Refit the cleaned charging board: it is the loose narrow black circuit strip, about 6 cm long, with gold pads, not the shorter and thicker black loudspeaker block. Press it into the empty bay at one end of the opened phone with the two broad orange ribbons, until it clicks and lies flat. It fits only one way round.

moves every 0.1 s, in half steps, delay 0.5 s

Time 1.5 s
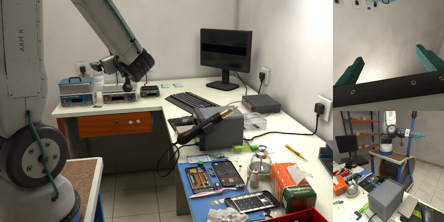C520 R447544506448507585418525448110

hold
R506506499499502496500
R516514496498506490500
R531530491492510477500
R550550486487516464492
R565564480483518455500
R573572476480516449484
R575576472477514446500
R576576467473512447479
R574574464471508447500
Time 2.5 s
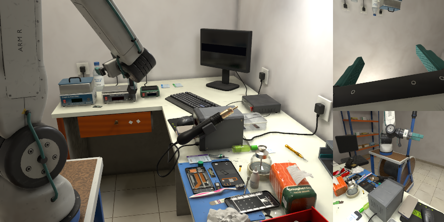C520 R452549504455516588419534452102

R573576460469504448479
R572576456465502449500
R571574454462498452482
R569572453460494454500
R566572449458492454487
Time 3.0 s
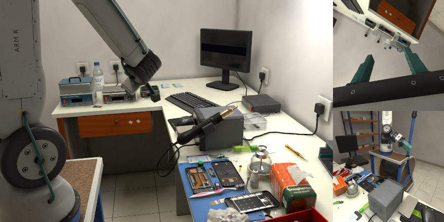C520 R472569497482550585436560452065

R563572446457490457500
R563572444455488459500
R560570442452484462500
R556568441450482465500
R552564444451482468500
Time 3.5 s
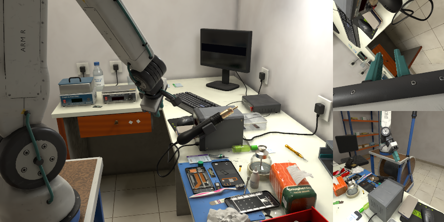C520 R492590485510576564468563430013

R547558446455484474500
R538550452460486479500
R528538462468488485500
R519528475475490490500
R512518483484494494500
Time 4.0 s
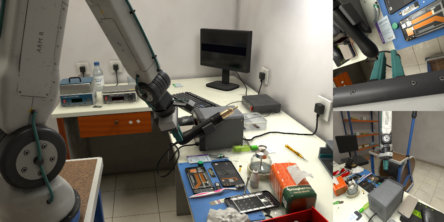C520 R509609469534589531499533406012

R506508490493498496500
R501502498498500499500
hold
R500500500
hold
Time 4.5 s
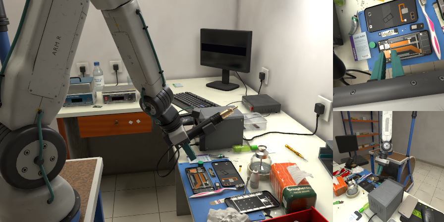C520 R517619459546588509514502401012

R506502501
R515506503
R528514504
R541520507
R549526507500502500500
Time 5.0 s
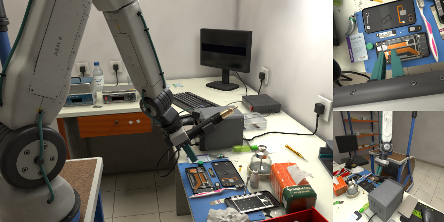C520 R518620458547588507514500401012

R549530509
R543532508
R536530506500502498500
R523526503
R513518501
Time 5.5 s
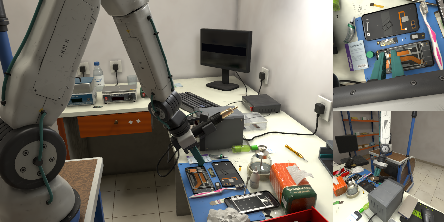C520 R525624459547588507514500401012

R504510501
hold
hold
hold
R500502500
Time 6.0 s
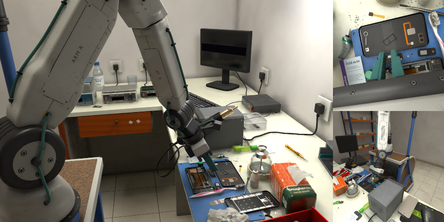C520 R535632461548588506513500401012

R500504500
R500506500
R500504500500500500488
hold
hold
hold
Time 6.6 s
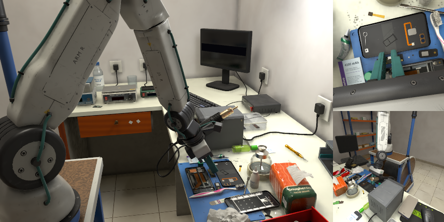C520 R535633461548588506513500401012

hold
hold
hold
R500492498
R499484496500504500500
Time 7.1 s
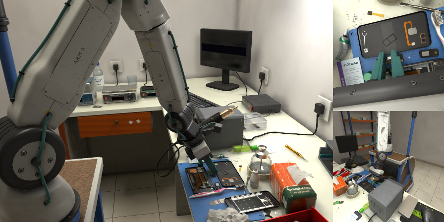C520 R535634461548588506513500401012

R498476490500514500500
R493472481500526500500
R492474473500538500500
R488480468500548500500
R486486466500554500500
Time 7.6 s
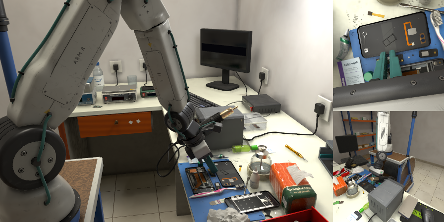C520 R535632461548588506512500401007

R486488466500556500500
R488492466500556500500
R486496466498556500500
R485498464498558500500
R486500466500556500500
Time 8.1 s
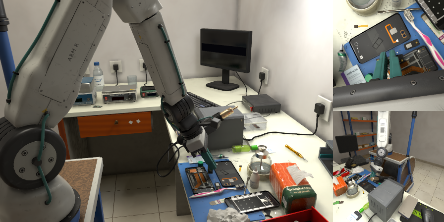C520 R533626454547588490479500402007

R486502466500556500500
R484504467500556500500
R484508467500556500500
R484512469500554500500
R487516472500548500500
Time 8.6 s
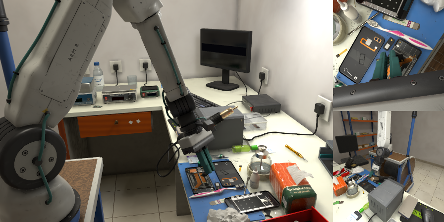C520 R529625445535588467431500427007

R488518476500538500500
R492518483498522500500
R496516493500510500500
R498512499
hold
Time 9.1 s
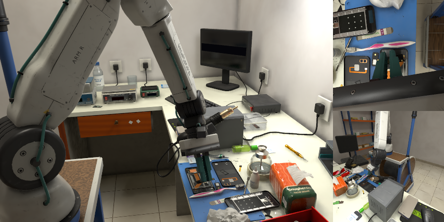C520 R525627436514588454404500472007

hold
hold
R500502500
R500506500
R500508500
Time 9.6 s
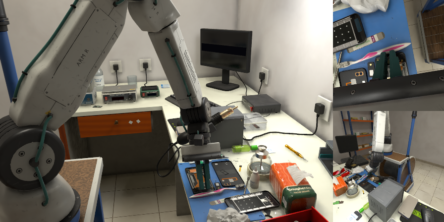C520 R523631433507588452401500487007

R500508500
R500510498
R500510498
R500510500
R500512500
R500514500
hold
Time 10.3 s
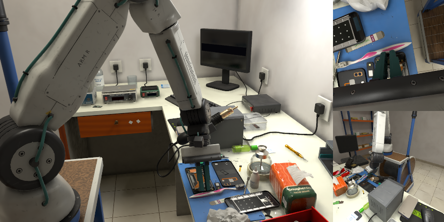C520 R523633433507588453401500486007

hold
R502506500
R502502500502498501510
R500500500500498500505
R500500500500500500500
hold
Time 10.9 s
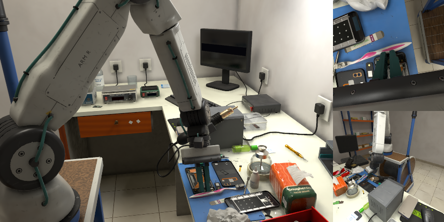C520 R523633433507587452401500486007

R500498498
R500488498501500498500
R499472502505500495540
R496450507513500493540
R492432510521500493540
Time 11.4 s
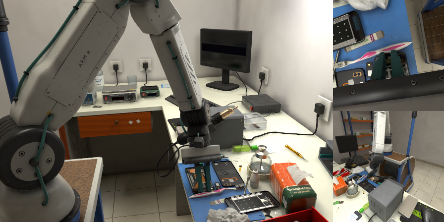C520 R523633433507588452401500486012

R489424515524498490540
R486426520522496489540
R488444517515496492540
R492466510507496494540
R497484505501498498528
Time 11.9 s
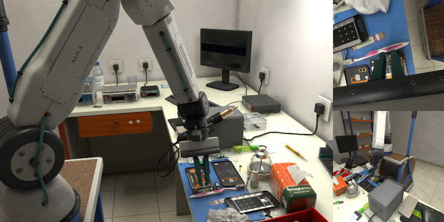C520 R523625434510591459401505486012

hold
hold
hold
hold
hold
